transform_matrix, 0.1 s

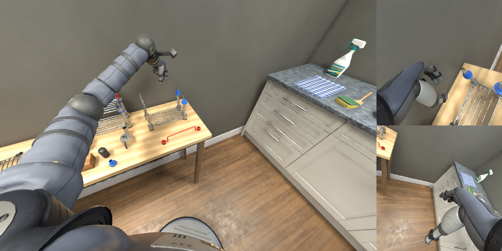R 330 -450 321, 0 0 -100, 99 14 0, 96, tips 15 -12 123, 21 106 124, 4 106 125, -13 107 122, -28 104 102. L 728 309 237, 2 3 -100, -99 -12 -2, 31, tips 15 -24 125, 24 -70 125, 6 -69 125, -10 -40 66, -22 -39 59. Camera 127 19 575, 66 16 -74, 24 -97 0
right matrix: -0.142 0.990 0.002 0.330 0.990 0.142 0.004 -0.450 0.004 0.003 -1.000 0.321; gripper: 0.096; thumb: 0.015 -0.012 0.123; index: 0.021 0.106 0.124; middle: 0.004 0.106 0.125; ring: -0.013 0.107 0.122; little: -0.028 0.104 0.102
left matrix: 0.122 -0.992 0.020 0.728 -0.992 -0.122 0.033 0.309 -0.030 -0.024 -0.999 0.237; gripper: 0.031; thumb: 0.015 -0.024 0.125; index: 0.024 -0.070 0.125; middle: 0.006 -0.069 0.125; ring: -0.010 -0.040 0.066; little: -0.022 -0.039 0.059

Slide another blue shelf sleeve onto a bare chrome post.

right matrix: -0.143 0.990 0.003 0.330 0.990 0.143 0.004 -0.450 0.003 0.003 -1.000 0.321
left matrix: 0.216 -0.976 0.008 0.692 -0.976 -0.216 0.032 0.361 -0.029 -0.015 -0.999 0.252; thumb: 0.016 -0.024 0.125; ring: -0.010 -0.040 0.065; little: -0.021 -0.039 0.059
